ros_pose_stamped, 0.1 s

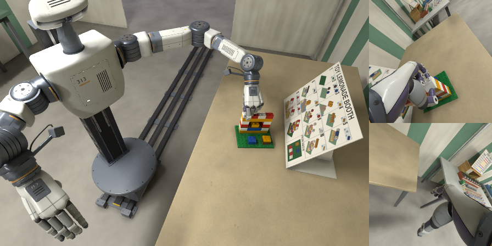R 539 -315 273, 0 0 -100, 100 0 0, 96, tips 15 -12 123, 21 106 124, 4 106 125, -13 107 122, -28 104 102. L 617 400 113, 6 -6 -100, -70 71 -8, 16, tips 17 -25 106, 18 -68 108, 6 -45 63, -10 -43 56, -22 -42 51. Base. Camera 901 -239 838, -47 45 -76, 71 70 -3
right_pose: {position: {x: 0.5391, y: -0.3150, z: 0.2730}, orientation: {x: 0.707, y: 0.707, z: 0.000, w: 0.000}}
right_gripper: {position: 0.0960}
right_thumb: {thumb_x: 0.0150, thumb_y: -0.0120, thumb_z: 0.1231}
right_index: {index_x: 0.0211, index_y: 0.1056, index_z: 0.1242}
right_middle: {middle_x: 0.0040, middle_y: 0.1063, middle_z: 0.1253}
right_ring: {ring_x: -0.0125, ring_y: 0.1067, ring_z: 0.1216}
right_little: {little_x: -0.0281, little_y: 0.1044, little_z: 0.1022}
left_pose: {position: {x: 0.6172, y: 0.4000, z: 0.1135}, orientation: {x: -0.380, y: 0.924, z: -0.038, w: 0.019}}
left_gripper: {position: 0.0157}
left_thumb: {thumb_x: 0.0169, thumb_y: -0.0254, thumb_z: 0.1064}
left_index: {index_x: 0.0180, index_y: -0.0675, index_z: 0.1080}
left_middle: {middle_x: 0.0064, middle_y: -0.0447, middle_z: 0.0631}
left_ring: {ring_x: -0.0100, ring_y: -0.0433, ring_z: 0.0557}
left_little: {little_x: -0.0220, little_y: -0.0415, little_z: 0.0505}
base: {forward: 0.0000, left: 0.0000, turn_left: 0.000}

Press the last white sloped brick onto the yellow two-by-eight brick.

right_pose: {position: {x: 0.5395, y: -0.3147, z: 0.2727}, orientation: {x: 0.707, y: 0.707, z: 0.000, w: 0.000}}
left_pose: {position: {x: 0.6167, y: 0.4001, z: 0.1019}, orientation: {x: -0.380, y: 0.924, z: -0.036, w: 0.018}}
left_gripper: {position: 0.0010}
left_thumb: {thumb_x: 0.0174, thumb_y: -0.0355, thumb_z: 0.1014}
left_index: {index_x: 0.0193, index_y: -0.0567, index_z: 0.1042}
left_middle: {middle_x: 0.0065, middle_y: -0.0448, middle_z: 0.0631}
left_ring: {ring_x: -0.0101, ring_y: -0.0435, ring_z: 0.0556}
left_little: {little_x: -0.0214, little_y: -0.0415, little_z: 0.0509}
base: {forward: 0.0000, left: -0.0001, turn_left: 0.000}
